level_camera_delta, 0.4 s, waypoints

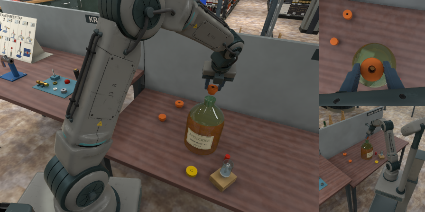R 229 401 670, 6 91 40, 99 1 -16, 42. Camera 741, 2 60 80, 100 -3 0

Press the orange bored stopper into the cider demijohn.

R501523500500500500490
